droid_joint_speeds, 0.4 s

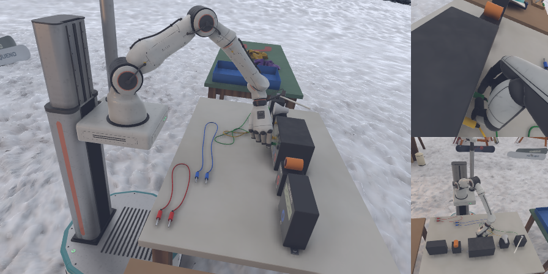R joints -29 50 87 -58 63 138, 682 197 38, 30 14 -94, -3 -99 -16, 2, tips 23 50 154, 26 83 157, 9 65 88, -13 62 79, -31 60 71. Torso joints 541. Base. Camera 459 -956 716, -6 86 -51, 99 12 8

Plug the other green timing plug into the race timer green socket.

[0.00, -0.02, 0.02, 0.00, 0.00, 0.00, 0.93, 0.003, -0.013, 0.000, -0.002, 0.017, -0.002, 0.000, -0.003, 0.021, -0.001, -0.007, 0.020, 0.000, -0.007, 0.015, 0.000, 0.000, 0.000, 0.000]
